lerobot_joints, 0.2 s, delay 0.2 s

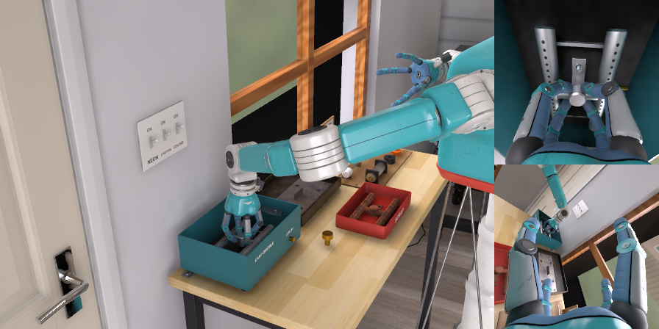R joints 22 26 -26 141 55 -51 83, 341 -11 349, 34 94 -7, 94 -33 9, 126, tips 0 -73 123, 72 0 123, 0 72 123, -72 0 123. L joints 47 71 -65 82 -100 69 -99, 460 492 54, 2 6 -100, -51 -86 -6, 23, tips 0 18 122, 17 0 123, 0 -19 123, -20 0 123. Torso joints 564. Base. Camera -396 1367 824, 62 -66 -42, -74 -67 -4
{"right_j1.pos": 21.8, "right_j2.pos": 26.1, "right_j3.pos": -26.1, "right_j4.pos": 140.9, "right_j5.pos": 54.7, "right_j6.pos": -50.6, "right_j7.pos": 82.7, "right_grip.pos": 100, "right_thumb_x.pos": 0.0, "right_thumb_y.pos": -72.6, "right_thumb_z.pos": 123.2, "right_index_x.pos": 72.4, "right_index_y.pos": 0.0, "right_index_z.pos": 123.3, "right_middle_x.pos": 0.0, "right_middle_y.pos": 72.4, "right_middle_z.pos": 123.3, "right_ring_x.pos": -72.4, "right_ring_y.pos": 0.0, "right_ring_z.pos": 123.3, "left_j1.pos": 47.1, "left_j2.pos": 71.1, "left_j3.pos": -64.9, "left_j4.pos": 81.9, "left_j5.pos": -99.7, "left_j6.pos": 69.2, "left_j7.pos": -99.3, "left_grip.pos": 18, "left_thumb_x.pos": 0.0, "left_thumb_y.pos": 17.5, "left_thumb_z.pos": 122.1, "left_index_x.pos": 16.7, "left_index_y.pos": 0.0, "left_index_z.pos": 123.0, "left_middle_x.pos": 0.0, "left_middle_y.pos": -18.6, "left_middle_z.pos": 122.8, "left_ring_x.pos": -20.4, "left_ring_y.pos": 0.0, "left_ring_z.pos": 122.5, "t1.pos": 564.3, "forward.pos": 0.0, "left.pos": 0.0, "turn_left.pos": 0.0}

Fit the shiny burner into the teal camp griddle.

{"right_j1.pos": 21.9, "right_j2.pos": 26.0, "right_j3.pos": -26.1, "right_j4.pos": 140.9, "right_j5.pos": 54.7, "right_j6.pos": -50.6, "right_j7.pos": 82.7, "right_grip.pos": 100, "right_thumb_x.pos": 0.0, "right_thumb_y.pos": -72.5, "right_thumb_z.pos": 123.2, "right_index_x.pos": 72.3, "right_index_y.pos": 0.0, "right_index_z.pos": 123.3, "right_middle_x.pos": 0.0, "right_middle_y.pos": 72.3, "right_middle_z.pos": 123.3, "right_ring_x.pos": -72.3, "right_ring_y.pos": 0.0, "right_ring_z.pos": 123.3, "left_j1.pos": 46.9, "left_j2.pos": 71.0, "left_j3.pos": -65.0, "left_j4.pos": 81.9, "left_j5.pos": -99.8, "left_j6.pos": 69.1, "left_j7.pos": -99.2, "left_grip.pos": 22, "left_thumb_x.pos": 0.0, "left_thumb_y.pos": 19.5, "left_thumb_z.pos": 122.0, "left_index_x.pos": 18.6, "left_index_y.pos": 0.0, "left_index_z.pos": 122.9, "left_middle_x.pos": 0.0, "left_middle_y.pos": -20.4, "left_middle_z.pos": 122.7, "left_ring_x.pos": -22.2, "left_ring_y.pos": 0.0, "left_ring_z.pos": 122.4, "t1.pos": 564.2, "forward.pos": 0.2, "left.pos": 0.0, "turn_left.pos": 0.0}
